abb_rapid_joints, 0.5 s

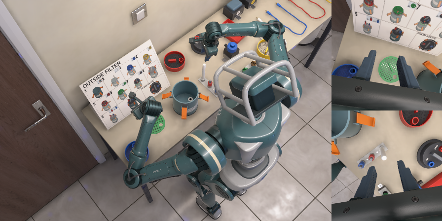R joints 78 46 -66 112 -99 101 -6, 448 -182 244, 14 3 -99, 92 -38 12, 40. L joints 37 48 -27 134 -136 106 51, 442 242 239, 57 2 -82, 3 -100 -1, 40. Torso joints 429. Base. Camera -220 553 1655, 36 -25 -90, -65 -76 -5
T_ROB_R: MoveAbsJ [77.9,45.9,-66.5,112.0,-99.0,101.5,-5.6], vmax, fine, tool0;
T_ROB_R: g_MoveTo 40.5;
T_ROB_L: MoveAbsJ [37.4,47.8,-27.3,134.3,-136.4,105.8,50.9], vmax, fine, tool0;
T_ROB_L: g_MoveTo 40.5;
Set_torso [429.3];
Set_base [0.0,0.0,0.0];

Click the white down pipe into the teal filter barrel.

T_ROB_R: MoveAbsJ [74.3,43.0,-71.2,103.5,-99.2,100.0,-31.8], vmax, fine, tool0;
T_ROB_L: MoveAbsJ [37.3,47.8,-27.3,134.3,-136.4,105.8,50.9], vmax, fine, tool0;
Set_base [0.0,-0.1,0.0];
